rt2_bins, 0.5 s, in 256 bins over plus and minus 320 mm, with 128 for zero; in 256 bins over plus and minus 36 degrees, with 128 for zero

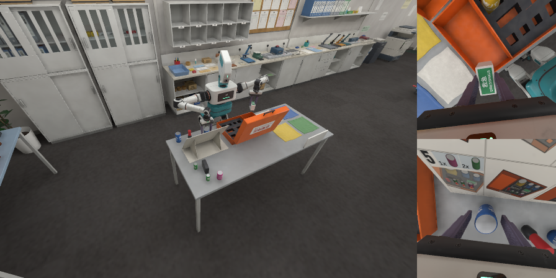R 352 -343 68, 0 0 -100, -4 -100 0, 84. L 299 269 208, 0 0 -100, -50 -87 0, 43. Base. Camera 1536 -1000 1228, -64 37 -68, 47 88 3

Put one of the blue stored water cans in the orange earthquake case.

0 128 128 128 128 128 128 171 128 128 128 128 128 128 188 128 128 128
